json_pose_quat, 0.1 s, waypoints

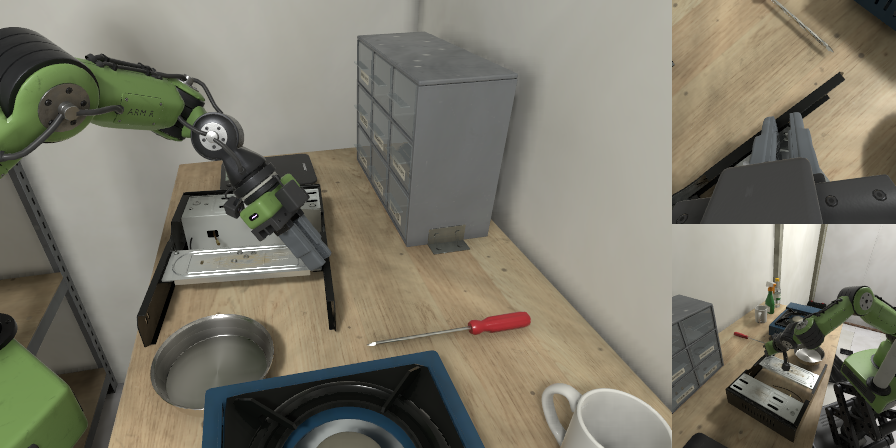R 231 508 937, 63 13 -77, 20 -98 0, 13. Camera 563 84 1335, -48 69 -54, 83 56 -2
{"arm": {"position": [0.231, 0.508, 0.937], "rotation": [0.036, -0.936, -0.094, -0.338], "gripper": 0.013}}

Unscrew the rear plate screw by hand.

{"arm": {"rotation": [0.036, -0.935, -0.095, -0.338], "gripper": 0.000}}
